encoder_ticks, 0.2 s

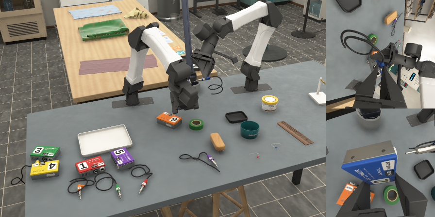R joints 29 21 99 75 58 35, 242 -72 92, -44 36 -82, 25 93 27, 60. L joints 79 -20 125 30 117 -60, 228 14 179, 56 -52 -64, 53 -37 76, 12. Camera 1529 -363 831, -85 12 -51, 17 99 -4
2377,2285,3176,2899,2707,2448,60,2946,1825,3475,2392,3376,1368,12

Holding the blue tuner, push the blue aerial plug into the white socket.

2377,2285,3176,2899,2707,2448,50,2959,1845,3462,2385,3379,1376,2
